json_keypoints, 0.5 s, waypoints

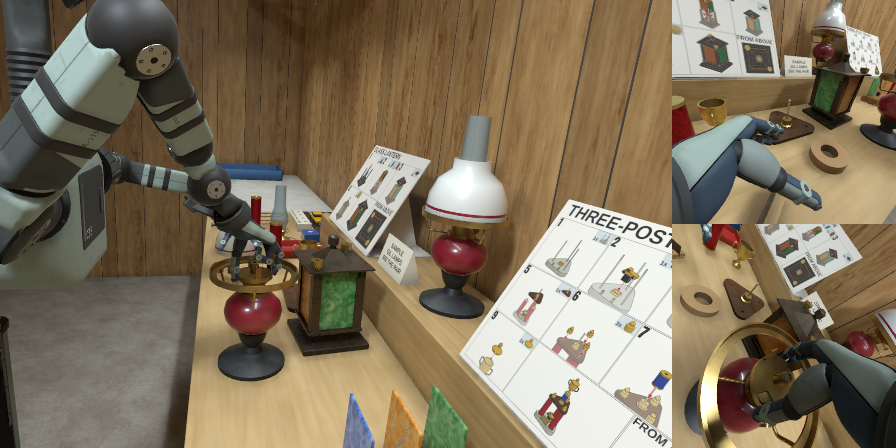R 411 -38 192, 0 1 -100, 90 43 0, 66, tips 12 0 105, 22 78 106, 6 79 105, -8 36 47. L 400 364 109, -10 -81 -57, -99 13 0, 81, tips 13 10 103, 18 -89 104, 3 -90 105, -11 -90 102. Base. Camera 345 -840 502, 25 93 -25, 97 -24 8
{"right": {"points": [410.7, -39.2, 312.5, 371.6, -56.8, 192.3, 449.6, -19.6, 192.6], "thumb": [11.7, -0.3, 104.6], "index": [21.6, 78.3, 105.5], "middle": [5.8, 79.0, 105.5], "ring": [-8.3, 35.6, 47.2]}, "left": {"points": [412.6, 461.3, 177.5, 350.2, 370.5, 108.3, 449.9, 357.3, 108.8], "thumb": [12.6, 10.3, 103.3], "index": [17.7, -89.0, 104.3], "middle": [3.4, -89.5, 105.2], "ring": [-10.5, -90.1, 102.1]}, "base": [0.0, 0.0, 0.000]}

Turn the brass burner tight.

{"right": {"points": [410.6, -38.3, 335.3, 365.1, -59.1, 215.1, 456.0, -16.0, 215.4], "thumb": [12.9, -12.9, 102.0], "index": [20.7, 89.0, 104.5], "middle": [5.8, 89.4, 105.5], "ring": [-8.3, 34.5, 52.0]}, "left": {"points": [412.2, 461.6, 177.5, 349.9, 370.7, 108.2, 449.7, 357.5, 108.9]}, "base": [-0.2, 0.2, 0.000]}
